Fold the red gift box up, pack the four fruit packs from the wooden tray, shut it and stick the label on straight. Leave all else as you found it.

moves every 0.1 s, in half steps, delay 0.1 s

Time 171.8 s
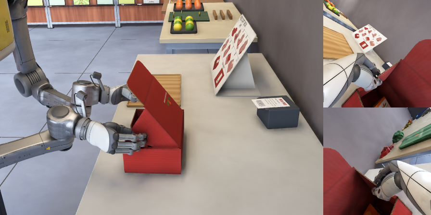C525 R479626470590527534535500406005t517540633i524561634m507561637r489553630e349627440 L485627531584526452450501413000t518456634i525440636m502441635r489446629e364627585

R480488497t499495500i500504500m500505500r500504500 Lt503464480m503512494
R460490492t500497500m499504499r500505501 Lt503464481i494525488
R453492478500494500500t499495501i500507501m499507499r500510501 Lt503464480m499514493
R462492464500488500500m499504499r500510501 Lt503464481
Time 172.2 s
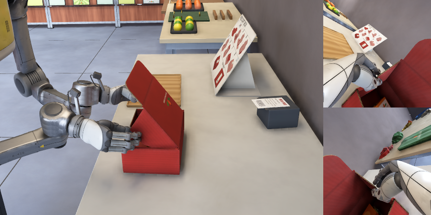C525 R473624469589528536537501407014t516535634i524565634m507566636r489559630e343626437 L485628531584526452450501413000t518456634i526440636m506441635r490446630e364627585

R483492443498478500500t499495500i501507501m500505499r500511501e477478405 Lt503464481
R502488430498470504500t500497500i501504501m500501500r500506501e499470372 Lt503464481
R519482435497468510500t499495500i501506501m500504500r500507500e527462360 Lt503464481
R525476451493470516500t499493500i500508500m500506500r500508500e553454365 Lt503464480
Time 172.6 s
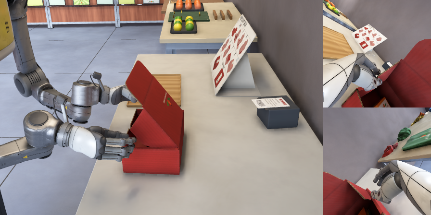C525 R472622457580531551553501415024t515531634i525572635m506570635r489570631e342620414 L485628530584526452450501413000t518456634i526440636m505441635r490446630e364627585

R531472470489474523500t498491500i500510500m500509500r500510500 Lt503464481
R531470478485476527500t498489500i500511500m500511500r500511500 Lt503464480r499502499
R531470484483476529500t498489500i500511500m500511500r500511500 Lt503464481
R531470484484476531500t498489500i500511500m500511500r499511500 Lt503464481
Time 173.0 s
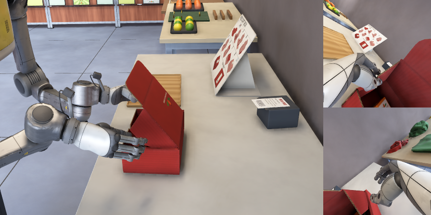C525 R478617452563548561567504426049t513519634i525586635m506583635r489583631e359609390 L485627531584526452450501413000t518456634i526440636m505441635r489446630e364627585

R531470486484476531500t498489500i500511500m500511500r500511500e607406404 Lt503464481i494525487
R531468488484476531500t498490500i500510500m500510500r500510500 Lt503465481
R530466492481476529500t499494500i500506500 Lt503465481
R528462499481474527500i500501500 Lt503465481
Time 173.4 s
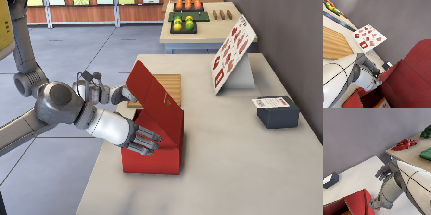C525 R483612450541566563577512438074t511507634i525598635m507595635r489596631e380590374 L485627530584526452450501413000t518456634i525440636m505441635r489446629e364627585

R524460505481474525500 Lt503465481i495526487
R523458511479474525500i500498500 Lt502465481
R519456517477474523500 Lt502465481
R517452521477474521500i500499500 Lt502465481
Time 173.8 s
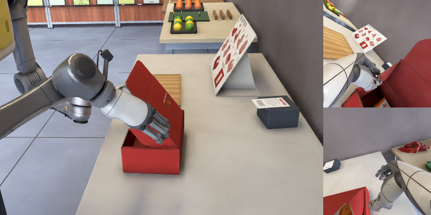C525 R487605451517579558585518450074t511506634i525597635m507596635r489597631e398572368 L485627530584526452450501413000t518456634i526440636m505441635r489446629e364627585

R516450529479472521500 L498512498t502465481
R514450533477472519500 Lt502465481
R512450535477472519500 Lt502465481
R512452537477472517500 Lt502465481
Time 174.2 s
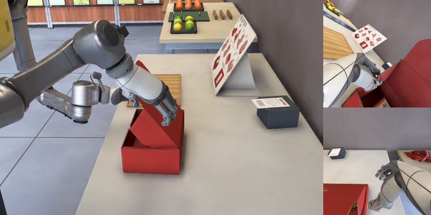C525 R489596457496589546590523464074t511506634i525596635m507596635r489597631e415559372 L485627530584526452450501413000t518456634i526440636m505441635r489446629e364627585

R512456545479474517500 Lt502465481r500503499
R513462555479476515500e585454554 Lt502465481
R514470567481478515500 Lt502465481
R512478577483480513500 Lt502465481
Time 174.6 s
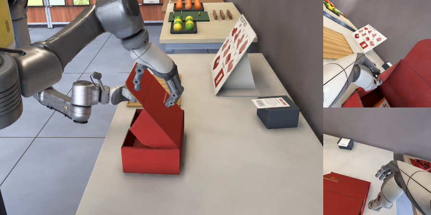C525 R491588469477593529593530478074t511506634i525596635m507596635r489597631e432550382 L485627530584526452450501413000t518456634i526440636m505441635r489446630e364627585

R513488589485482511500 Lt502465481
R511494600484484509500 Lt501465481
R512500608486486507500 Lt501465482
R512504614488486505500 Lt501465482
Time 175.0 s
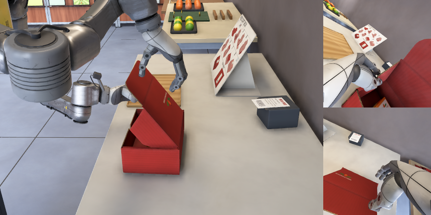C525 R493587486469593517593534484074t511506634i525596635m507596635r489597631e447547401 L485627530584526452450501413000t518456634i526440636m505441635r489446630e364627585

R508508616488486505500 Lt501465482
R504512614488488505500 Lt501465482
R498514612490488505500e538490610 Lt501465482
R492514607492488502500 Lt501465482
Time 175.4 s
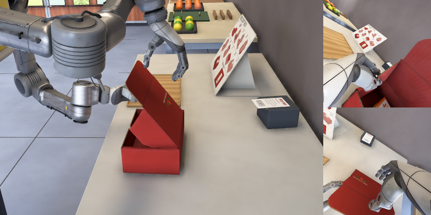C525 R494589509463593506592537490074t511506634i525596635m507596635r489597631e458546425 L485627531584526452450501413000t518456634i526440636m505441635r489446630e364627585

R492510573496492502500 Lt501465482
R496504530 Lt501465482
Lt501465482
R500498494502500498500 Lt501465482r500503498
